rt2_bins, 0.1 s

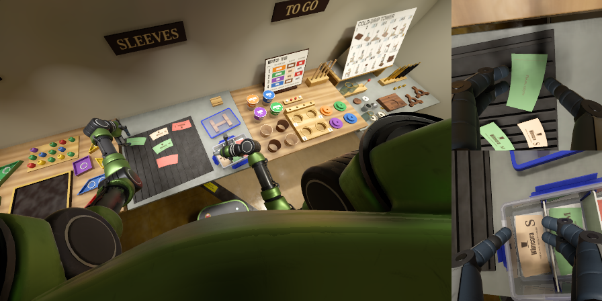R 447 -76 70, 48 20 -85, 18 -98 -13, 40, tips 0 -29 145, 12 28 146, -12 28 147. L 661 465 53, 0 0 -100, 100 -8 0, 47, tips 0 33 145, 12 -31 147, -12 -31 146. Base. Camera 92 -13 866, 40 -10 -91, -23 -97 0

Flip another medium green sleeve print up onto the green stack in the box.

0 128 128 128 128 128 128 174 128 128 128 128 128 128 128 128 128 128 128 125 128 128 128 159 128 128 128 128 128 128 128 128 128 128 128 128
